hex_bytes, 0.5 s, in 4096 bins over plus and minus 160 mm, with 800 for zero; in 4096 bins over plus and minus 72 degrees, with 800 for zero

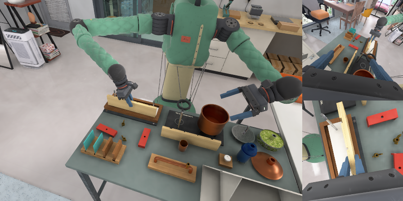R -75 673 678, 33 94 -9, -29 1 -96, 15. L 339 457 467, -87 50 0, -2 -3 100, 110. Base. Camera 1525, 4 69 73, 100 -6 0

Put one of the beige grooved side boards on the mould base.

7CF7FC871800800800FFF800800800800800800000800800800
